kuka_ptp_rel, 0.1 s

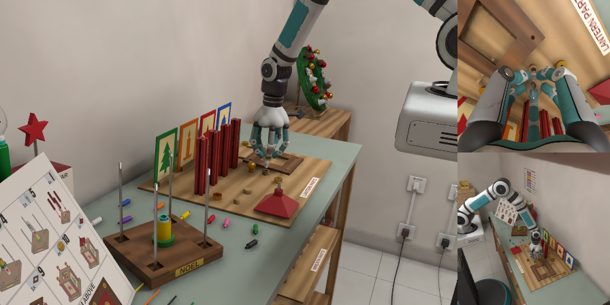R joints 25 49 104 0 27 -104, 527 -213 80, 0 0 -100, 18 98 0, 27, tips 0 -21 146, 20 -7 146, 13 17 146, -12 17 146, -21 -7 146. Torso joints 805. Base. Camera 145 988 526, 37 -87 -34, -91 -41 6

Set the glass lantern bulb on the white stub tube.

PTP_REL {A1 -2.07, A2 -2.29, A3 1.71, A4 0.04, A5 0.52, A6 -2.57}
GRIP(12.2)
